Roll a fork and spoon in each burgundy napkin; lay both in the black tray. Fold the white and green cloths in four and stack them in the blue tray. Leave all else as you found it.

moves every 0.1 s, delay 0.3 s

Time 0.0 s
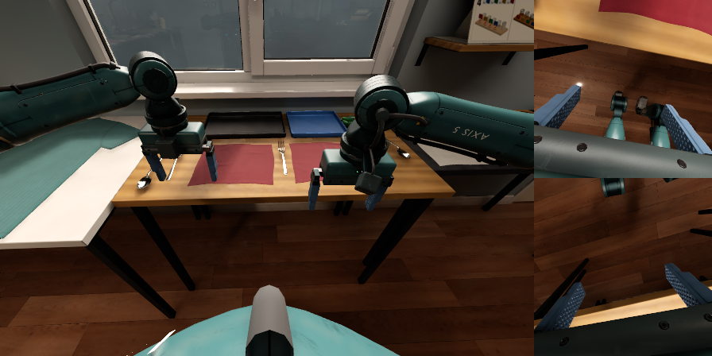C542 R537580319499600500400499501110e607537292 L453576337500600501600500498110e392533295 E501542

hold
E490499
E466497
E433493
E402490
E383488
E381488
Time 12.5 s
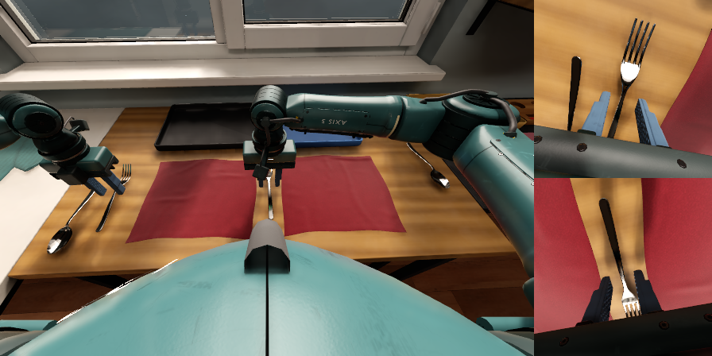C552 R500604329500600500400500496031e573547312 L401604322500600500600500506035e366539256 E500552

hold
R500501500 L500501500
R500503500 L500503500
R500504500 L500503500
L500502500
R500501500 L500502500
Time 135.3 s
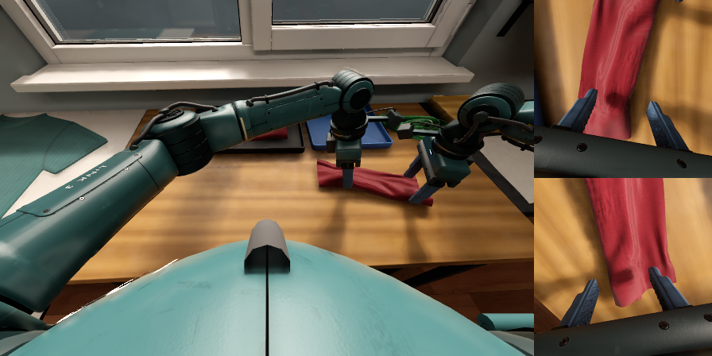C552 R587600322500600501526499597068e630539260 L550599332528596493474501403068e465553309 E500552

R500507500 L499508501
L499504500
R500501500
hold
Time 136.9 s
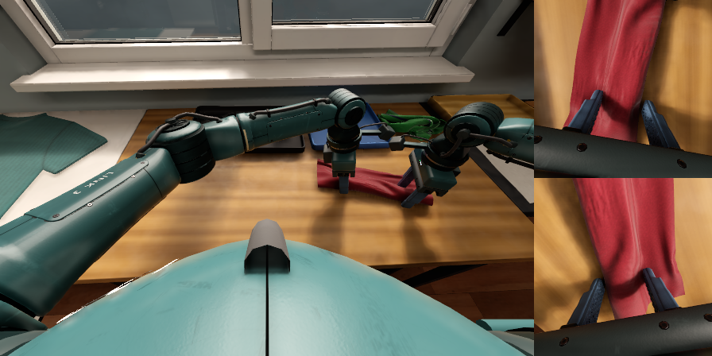C552 R586606322500600501526499597050e630540261 L550606332528596493474500403050e465555308 E500552

R500500500500500500493 L500500500500500500493
hold
R500500500500500500493 L500500500500500500493
hold
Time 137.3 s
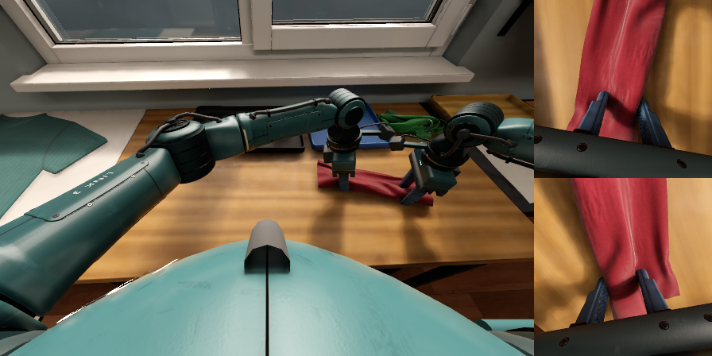C552 R586606322500600501526499597036e630540261 L550606332528596493474500403036e465555308 E500552

R500500500499500500493 L500500500500500500493
hold
L499500500500500500493
R501501500500501500500
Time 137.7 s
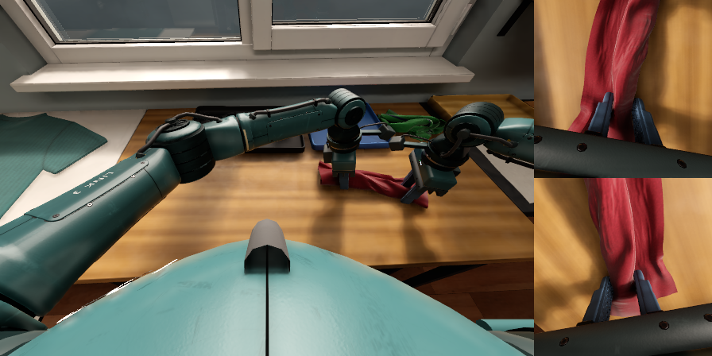C552 R586606322500600501525499597028e629540261 L550606332528596493474500403023e465555308 E500552

R501501500500501500493 L500501500500500500494
R501501500500501500504
hold
L499501501
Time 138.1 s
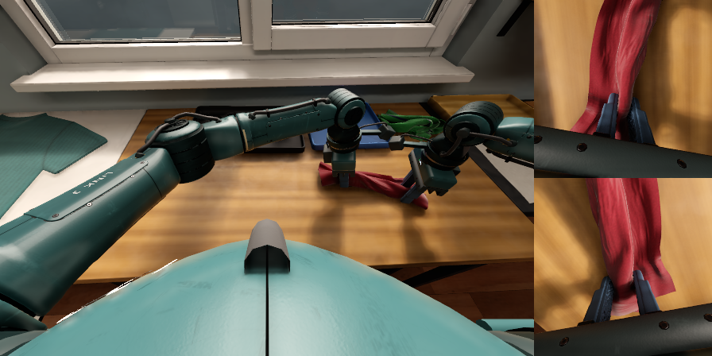C552 R586606322500600501524499597028e629540261 L550605332528596493474500403014e465555308 E500552

L499501501500500500495
R501501501 L500501502
hold
R502501502 L500501502500499501500
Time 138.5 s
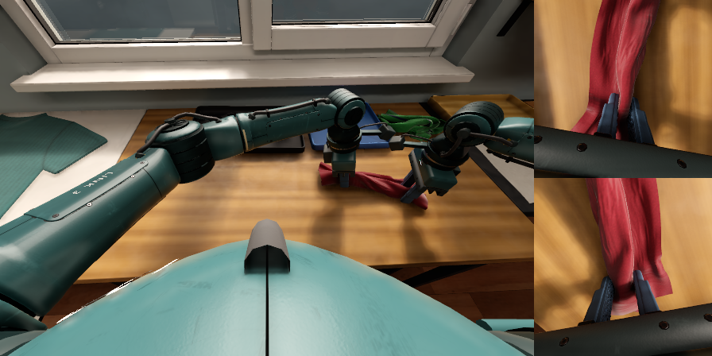C552 R586606322500600501525499597027e629540261 L550605332528596493474501404014e465555308 E500552

hold
R501501502 L500501502
L499501502
R502502502 L500501502
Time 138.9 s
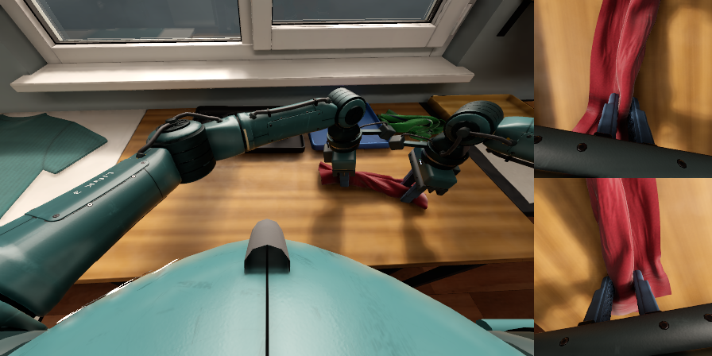C552 R586605323500600501525499597027e629540261 L551606332528596493474501403014e465555308 E500552

L500502502
L500502502
R501502501
hold
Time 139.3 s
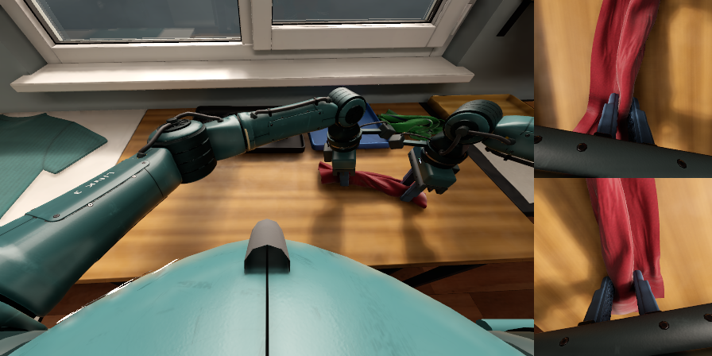C552 R587605323500600501525499597027e629540262 L551606333528596493474501403014e466554308 E500552

R502502501
hold
hold
L499502502
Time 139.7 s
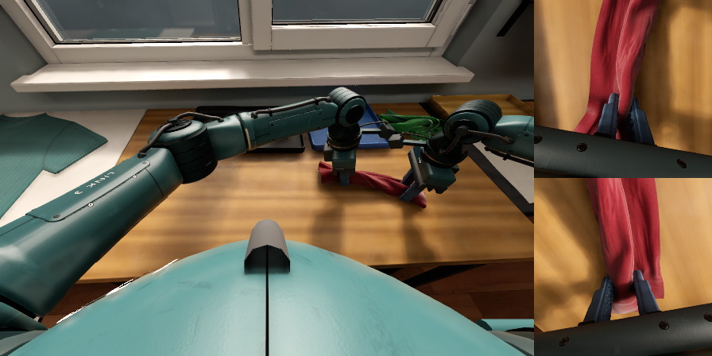C552 R587605324500600501524499597027e629540262 L551606333528596493474501403014e466554308 E500552

hold
hold
L499502501
hold
hold
R501502500500501500490
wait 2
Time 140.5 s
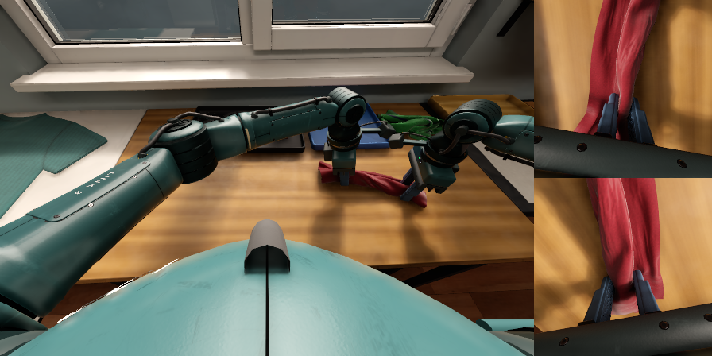C552 R587605324500600501525499597027e629540262 L551606333528596493474501404014e466554308 E500552

hold
hold
hold
hold
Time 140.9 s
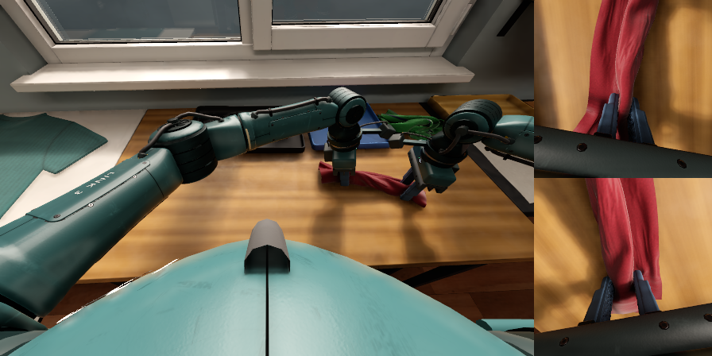C552 R587605324500600502523498597027e629540262 L551606333528596493474501403014e466554308 E500552

R500499497 L499499503
R500497497 L499496503
R500493497 L499493503
R500490497 L500490503500500500490
R500489497 L500488503
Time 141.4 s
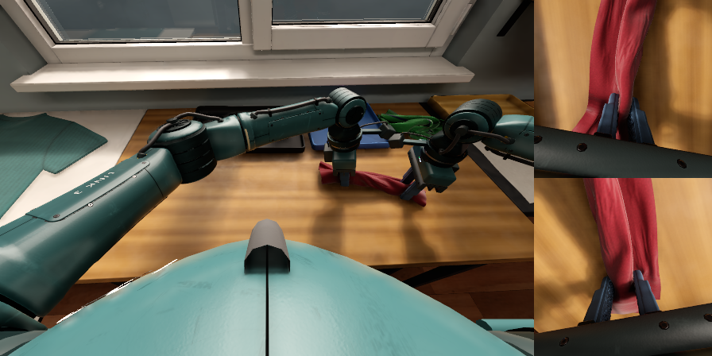C552 R587605324500600502523498597028e629540262 L551605333528596493474501403013e466554308 E500552

R500489497 L500488503
R501488498 L500488502
R500488497 L499488503
R499489496 L499488504
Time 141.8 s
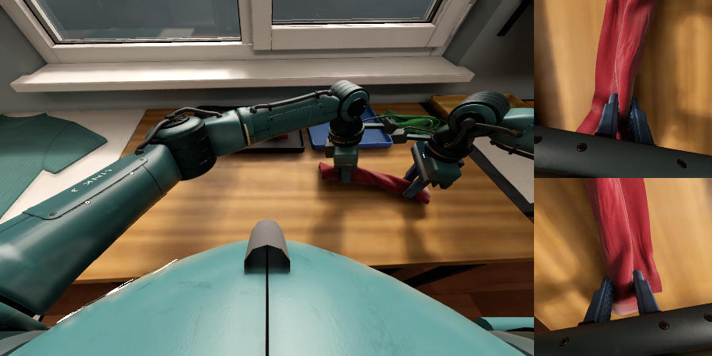C552 R587601324500600501523499597027e629539262 L551601333528596493473500404013e466552308 E500552

R499490496498504500500 L499489504
R499491496e501494500 L500491505
R500494497 L500494504
R499497495 L500497504
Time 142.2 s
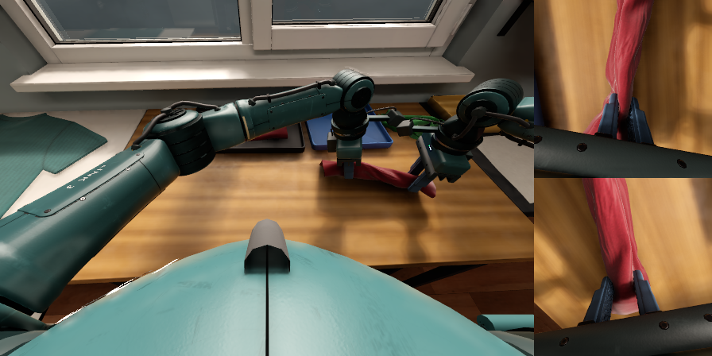C552 R587596324500600502522498598028e629538261 L551596332528596493473500404012e466550309 E500552

hold
L499499505
hold
hold
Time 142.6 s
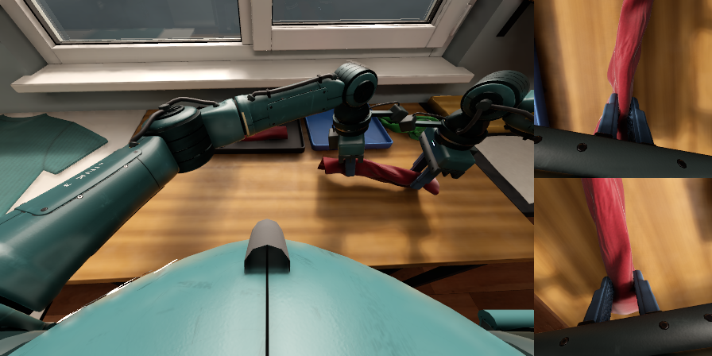C552 R587594325501600502522498597028e629537262 L551594332528596493474501404012e465549309 E500552

hold
hold
L500500505
hold
hold
